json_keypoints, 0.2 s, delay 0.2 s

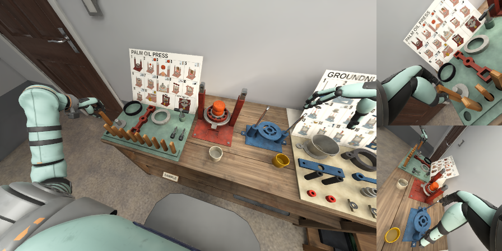R 466 -253 294, 0 0 -100, 50 87 0, 81, tips 13 -10 103, 18 89 104, 3 90 105. L 380 540 148, 2 0 -100, -100 0 -2, 5, tips 13 -26 104, 13 -52 105, 5 -37 56. Base. Head 18 46. Camera 149 26 569, 54 21 -81, 30 -95 -5
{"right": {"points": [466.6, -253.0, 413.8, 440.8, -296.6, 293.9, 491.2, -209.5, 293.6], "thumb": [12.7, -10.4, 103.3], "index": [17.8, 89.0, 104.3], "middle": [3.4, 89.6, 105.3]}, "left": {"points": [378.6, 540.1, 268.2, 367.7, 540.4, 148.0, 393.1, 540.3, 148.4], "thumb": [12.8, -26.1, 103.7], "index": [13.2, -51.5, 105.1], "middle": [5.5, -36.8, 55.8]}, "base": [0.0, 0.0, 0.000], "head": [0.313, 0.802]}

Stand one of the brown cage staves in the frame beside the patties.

{"right": {"points": [466.7, -253.4, 413.5, 440.8, -296.9, 293.6, 491.3, -209.8, 293.4], "thumb": [12.6, -10.3, 103.3]}, "left": {"points": [411.9, 453.2, 281.4, 404.1, 453.3, 161.2, 424.1, 453.2, 161.6], "thumb": [13.8, -38.5, 100.2], "index": [15.0, -40.5, 101.0], "middle": [5.5, -37.3, 53.5]}, "head": [0.311, 0.802]}
